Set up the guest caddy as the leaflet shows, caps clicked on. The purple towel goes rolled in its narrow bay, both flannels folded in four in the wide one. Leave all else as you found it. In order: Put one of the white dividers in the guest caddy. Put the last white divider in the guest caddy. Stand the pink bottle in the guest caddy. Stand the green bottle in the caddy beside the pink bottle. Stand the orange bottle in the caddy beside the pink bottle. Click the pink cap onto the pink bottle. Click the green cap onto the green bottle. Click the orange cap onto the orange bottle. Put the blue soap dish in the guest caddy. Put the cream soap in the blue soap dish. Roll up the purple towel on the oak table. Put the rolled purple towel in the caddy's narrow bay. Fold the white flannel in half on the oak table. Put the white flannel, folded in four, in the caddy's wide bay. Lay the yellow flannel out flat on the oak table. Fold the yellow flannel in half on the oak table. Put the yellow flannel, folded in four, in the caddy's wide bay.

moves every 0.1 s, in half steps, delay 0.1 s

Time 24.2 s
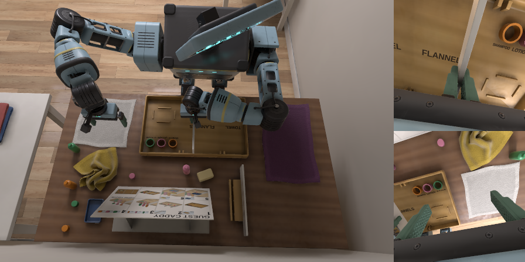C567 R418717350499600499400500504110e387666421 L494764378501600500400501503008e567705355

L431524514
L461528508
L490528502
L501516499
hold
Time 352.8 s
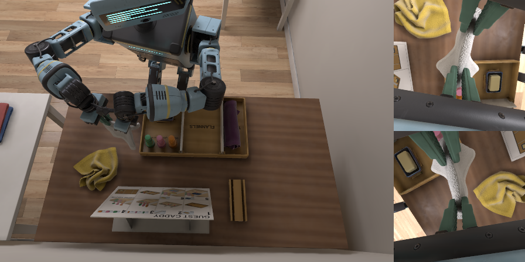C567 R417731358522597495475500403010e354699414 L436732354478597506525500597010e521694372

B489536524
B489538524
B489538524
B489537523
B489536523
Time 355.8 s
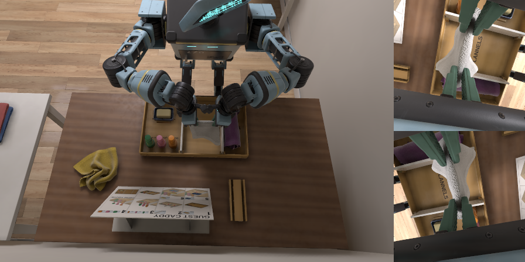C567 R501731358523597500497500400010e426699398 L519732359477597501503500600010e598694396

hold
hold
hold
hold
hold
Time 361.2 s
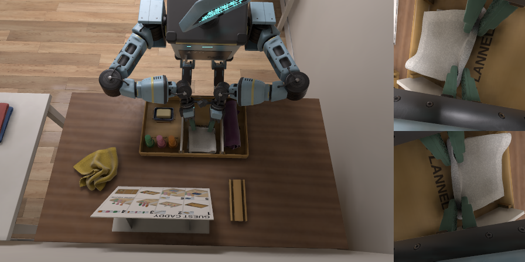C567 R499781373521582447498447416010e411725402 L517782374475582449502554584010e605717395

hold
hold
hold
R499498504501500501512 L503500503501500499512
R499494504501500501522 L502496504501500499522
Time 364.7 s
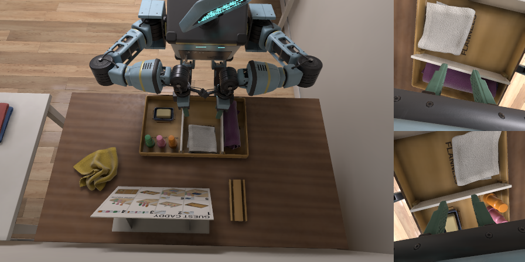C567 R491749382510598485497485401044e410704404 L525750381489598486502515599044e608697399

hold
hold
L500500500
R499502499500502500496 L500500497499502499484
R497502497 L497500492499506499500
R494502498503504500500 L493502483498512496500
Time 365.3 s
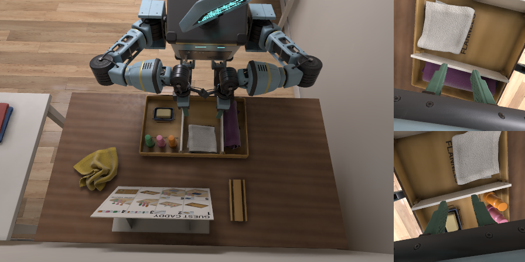C567 R490749382510599486497486401040e410704404 L525750380489598486504514599032e608698398

R491502495503506500500 L491502474498520493500e480496493
R488502495503506503500 L489502467498526490500e475494492
R487504494503506503500 L488502465496530489500
R488504492504508501500 L489504464496530489500
R488502492504508501500 L489502464496530489500
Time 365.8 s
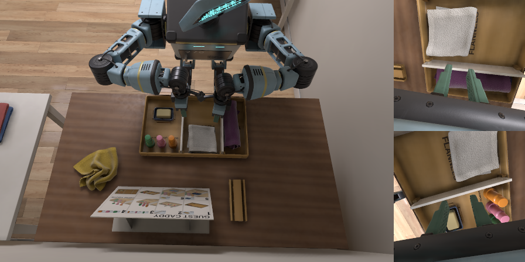C567 R488750380508599488492489401040e409704404 L523750372494599486527515595028e601697396

R487502494503506503500 L488502462497530492500
R487504494503506503500 L488502462497530492500
R487504494504508501500 L488502462495528490500
R488502495504508501500 L488502462496528489500
R488502495503508503500 L488502462496530489500
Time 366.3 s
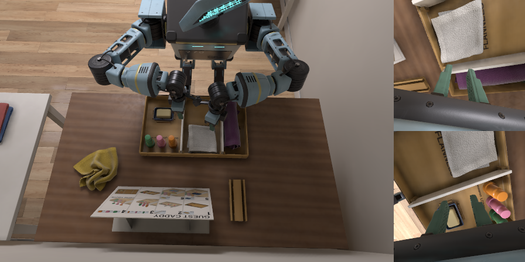C567 R484750378506599491485492401040e408705405 L520751363499599484552514584028e595698394

R488502492503508503500 L488502462495530490500e471496496
R488502492503506503500 L489502464495528490500e473494497
R487502494503506503500 L488502462497530492500
R487504494504508501500 L488502462498530490500
R488504495504508501500 L488502462496528489500
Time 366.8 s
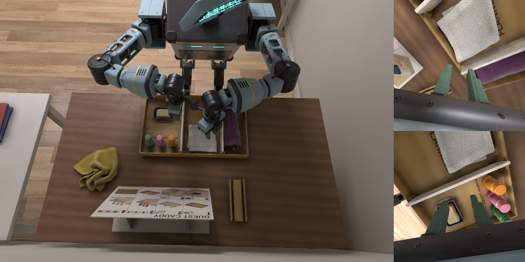C567 R481751377503600495478496403040e407705405 L516751351504598481577510563028e584698392

R488502495503506503500 L488502462495530490500
R488502492503506503500 L489502461495530490500
R488502492504508501500 L489502461495528490500
R488504495504508501500 L486502464497528492500
R490502496503506503500 L490500469497524492500
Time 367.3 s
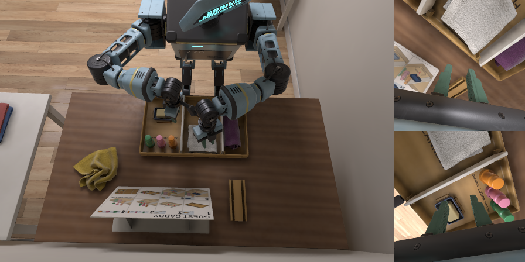C567 R477752375501600499471499404040e407706406 L513752341507597476592503539028e576700391

R493502496 L493500481497516495500
R497500497501502501500 L496500489499508499500
hold
hold
hold
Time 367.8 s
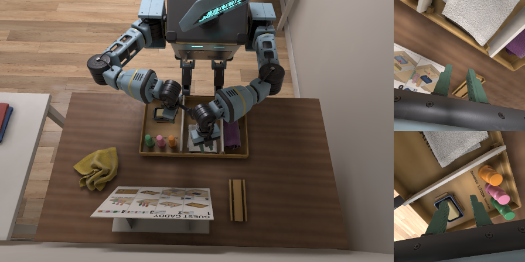C567 R476752374500600500469500405040e407706405 L511752336508596474596501529028e573701391

B501499500
B502496498
B504493496
B506489494
B508485492
B510482490
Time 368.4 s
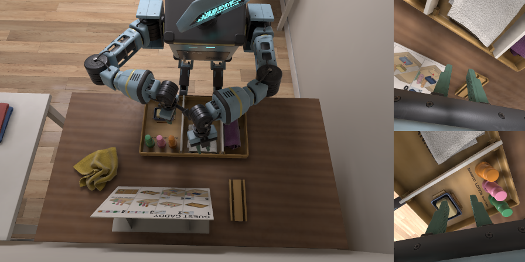C567 R471752373500600500468500405040e400706405 L506752335507596473596501528028e567701388

B512479488
B514476486
B515473485
B517470484
B518468483
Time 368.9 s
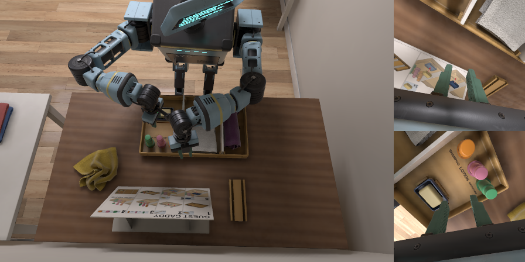C567 R454752369500600500463500407040e386706404 L487752329506596473597501524028e552701380

B519466482
B519464480
B520463479
B521463479
B521462480
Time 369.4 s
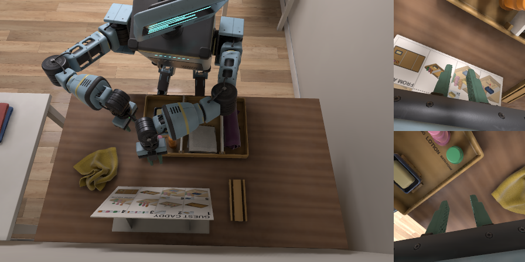C567 R425752364500600500457500410040e360706404 L455752322504596473599501517028e524701368

B521461479
B521462479
L499500501 B520463480
B520464480
B519465481
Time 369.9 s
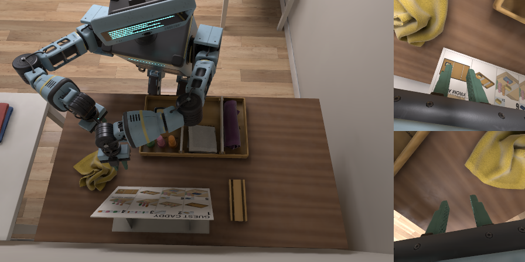C567 R391752360500600500449500414040e327706406 L417752316502596473600501508028e486701355

B518467482
B518469483
B516472484
B514474486
B513477488
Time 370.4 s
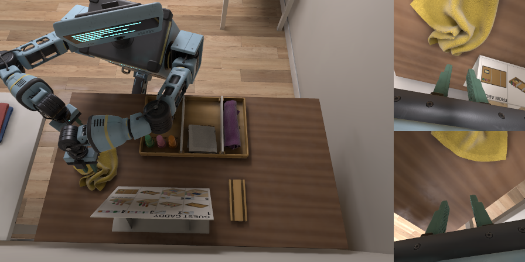C567 R364752360500600500443500418040e305706410 L387752314500596473600501501028e461701348

B512480489
B509484491
B507487493
B505491495
B503495497
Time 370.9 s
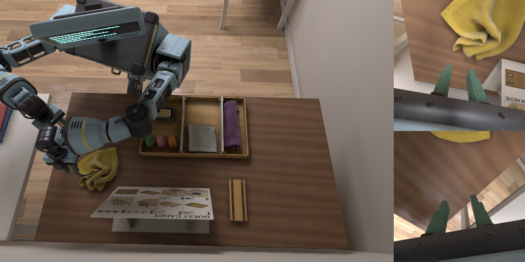C567 R351752360500600500441500420040e295706412 L372752313499596472600501498028e449701346

hold
hold
hold
hold
hold
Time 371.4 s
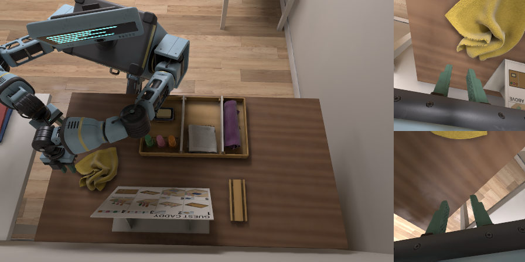C567 R349752360500600500440500420040e293706412 L371752313499596472600501497028e447701345

L500508497
L501518496
L501530493
L501542490499500499500
L499550489
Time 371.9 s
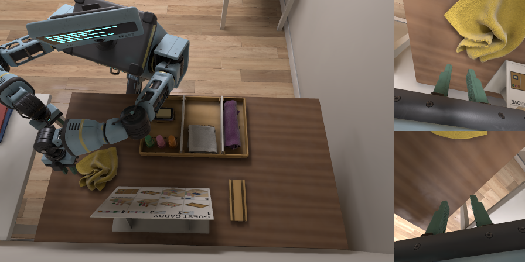C567 R349752360500600500440500420040e293706412 L371757312499596472600501497028e446704345

L499552489
L501550487497500500500
L501544487
L499534492
L500520494
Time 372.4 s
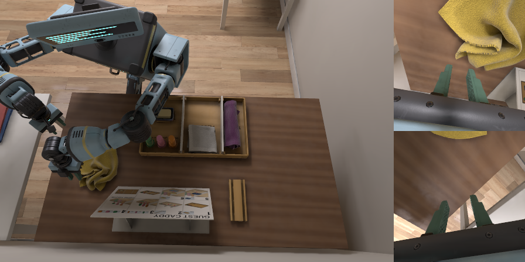C567 R349752360500600500440500420040e293706412 L370770309499596471600500497028e446711344

L500510497
L500504500
hold
hold
L499504499500500500497e496494502
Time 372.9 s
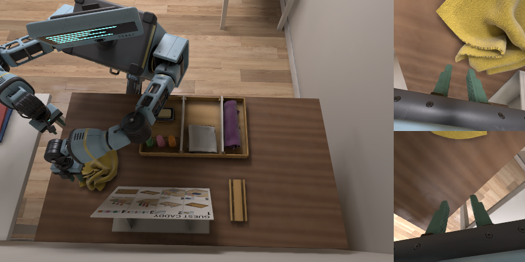C567 R349752360500600500440500420040e293706412 L370772309499596471600500497028e445712344

L497512500500500500497
L493522499
L493532499
L493532496
L494530495
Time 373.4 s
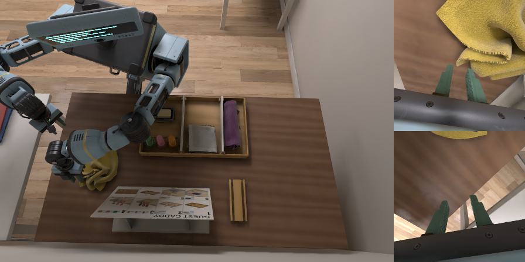C567 R349752360500600500440500420040e293706412 L369778308499596471600500497025e443715345

L497526495
L500524494
L500522494
L500520494
L501514496
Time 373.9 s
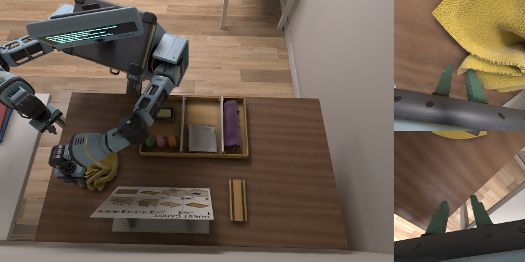C567 R349752360500600500440500420040e293706412 L368784307499596471600500497025e442719345

L500508497
L500504497
L500502500
hold
hold
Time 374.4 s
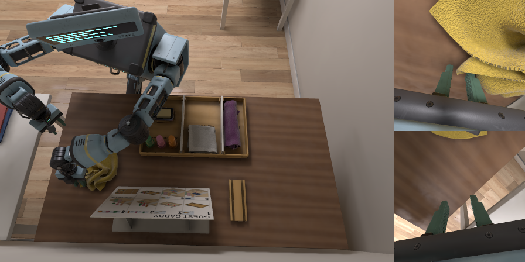C567 R349752360500600500440500420040e293706412 L368786306499596471600500497025e441720345

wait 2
L500500500500500500491
L503500500500500500475
hold
L503500500
L503500500
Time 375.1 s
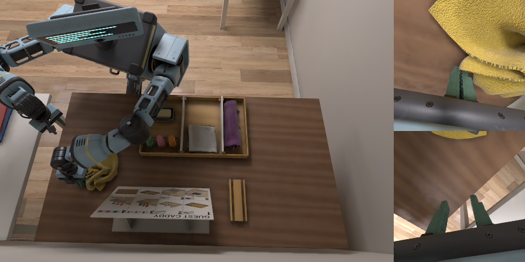C567 R349752360500600500440500420040e293706412 L369786306499596471600500497003e442720345

L503500500
hold
hold
L501496501501496501500
L504492504502492504500
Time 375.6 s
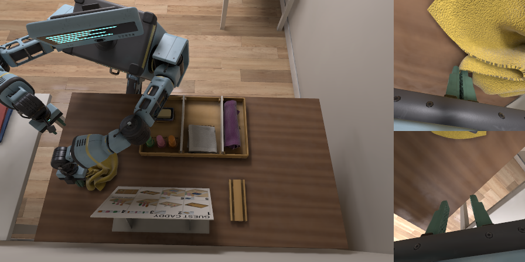C567 R349752360500600500440500420040e293706412 L369786306499596471600501499003e443720345

L509486505503484508500
L512480508504478511500
L512476511505474512500
L513474509507472514500e528482490
L515476510508472515500
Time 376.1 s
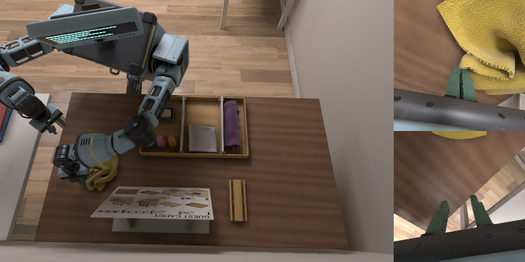C567 R349752360500600500440500420040e293706412 L372781308495596474598510517003e448718343

L518482510508474512500
L518484510508474512500
L518486510508472512500
L518486510511472512500
L520488510511474512500
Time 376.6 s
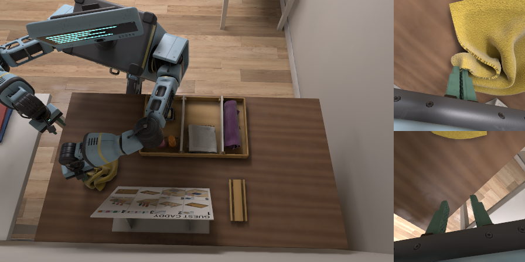C567 R349752360500600500440500420040e293706412 L377776311489597479588519543003e457715340

L520490510509474511500
L520492510510472509500
L520492510512472511500e535496496
L520492510511472512500
L520490510511472512500
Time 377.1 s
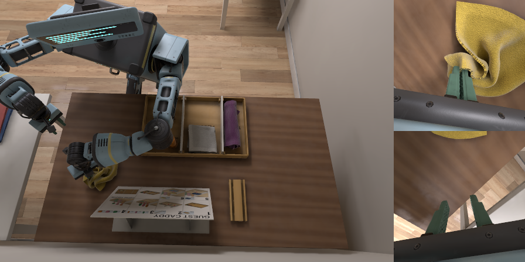C567 R349752360500600500440500420040e293706412 L383773314482597486570523568003e468715339

L520490510512472511500
L520490510510474509500
L520492510509474511500
L520492510511472512500
L520490510512472511500
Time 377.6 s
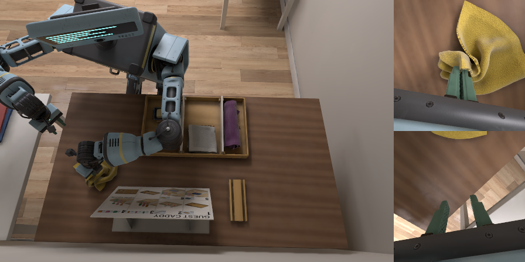C567 R349752360500600500440500420040e293706412 L389770317475596490547521586003e479716339

L520490510512474511500
L522490509511474512500
L520492507509474511500e534496504
L517492507509476508500
L513492506507482507500
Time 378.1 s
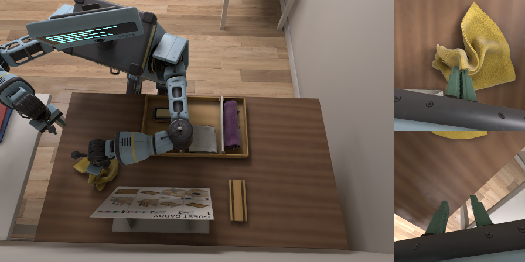C567 R349752360500600500440500420040e293706412 L394768319468594492524516596003e487717339

L509496505506488505500
L503498503503494503500
hold
hold
hold
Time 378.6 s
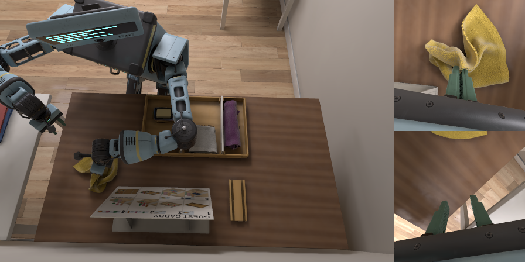C567 R349752360500600500440500420040e293706412 L395767320466594493516514598003e490717340

hold
R502506494
R506512487499500499500
R511522475497500497500
R518530465498502496500
R520534459497502495500
